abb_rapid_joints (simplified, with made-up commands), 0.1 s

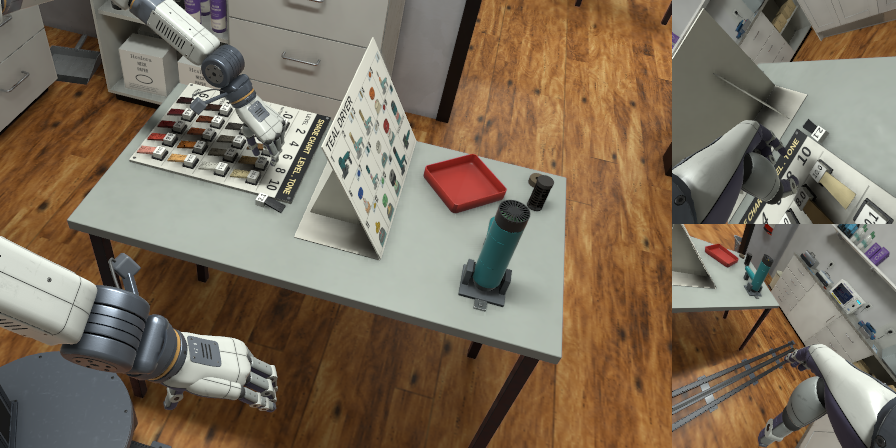R joints -5 141 -35 125 -22 1 151, 418 -451 1087, 0 0 -100, 100 0 0, 96, tips 15 -12 123, 21 106 124, 4 106 125, -13 107 122, -28 104 102. L joints 80 48 -110 85 87 -25 -17, 614 225 879, 12 10 -99, -61 79 0, 20, tips 15 -22 124, 15 -72 126, 6 -43 74, -10 -40 66, -21 -39 60. Torso joints 771. Base. Camera 388 -856 1827, 25 64 -72, 96 -27 9
T_ROB_R: MoveAbsJ [-4.5,141.1,-34.8,124.6,-21.6,1.1,151.4], v10, fine, tool0;
T_ROB_R: g_MoveTo 96.0;
T_ROB_R: Set_thumb [14.9,-12.0,123.1];
T_ROB_R: Set_index [21.1,105.6,124.2];
T_ROB_R: Set_middle [3.9,106.3,125.3];
T_ROB_R: Set_ring [-12.6,106.7,121.6];
T_ROB_R: Set_little [-28.1,104.4,102.2];
T_ROB_L: MoveAbsJ [80.4,47.6,-110.2,85.1,86.7,-24.7,-16.9], v10, fine, tool0;
T_ROB_L: g_MoveTo 20.1;
T_ROB_L: Set_thumb [14.9,-22.4,124.4];
T_ROB_L: Set_index [15.1,-71.8,125.5];
T_ROB_L: Set_middle [6.2,-43.2,73.9];
T_ROB_L: Set_ring [-9.9,-40.3,65.8];
T_ROB_L: Set_little [-21.5,-38.7,59.9];
Set_torso [771.2];
Set_base [0.0,0.0,0.0];

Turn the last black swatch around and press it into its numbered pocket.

T_ROB_R: MoveAbsJ [-4.5,141.2,-34.8,124.6,-21.6,1.1,151.4], v20, fine, tool0;
T_ROB_L: MoveAbsJ [73.4,47.0,-99.0,80.8,104.3,-33.3,-52.4], v500, fine, tool0;
T_ROB_L: Set_thumb [15.2,-22.0,124.0];
T_ROB_L: Set_index [14.9,-71.3,125.0];
T_ROB_L: Set_middle [5.7,-43.2,74.2];
T_ROB_L: Set_ring [-9.9,-40.4,65.9];
T_ROB_L: Set_little [-21.3,-38.7,60.0];
Set_torso [770.4];
